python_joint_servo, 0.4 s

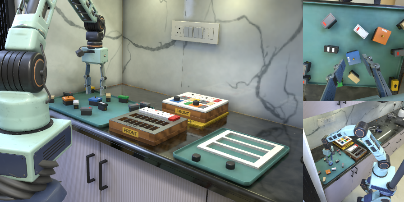R joints -6 34 -9 92 6 55 7, 561 -3 69, -1 0 -100, 20 98 0, 56. Torso joints 333. Base. Camera -719 -489 421, 94 18 -28, 19 -98 3
arm.servo_j([-0.106, 0.598, -0.156, 1.607, 0.111, 0.953, 0.114])
arm.gripper.move(0.056)
torso.move(0.333)
base.move(0.000, 0.000, 0.000)

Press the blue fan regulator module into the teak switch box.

arm.servo_j([-0.103, 0.623, -0.152, 1.621, 0.115, 0.912, 0.111])
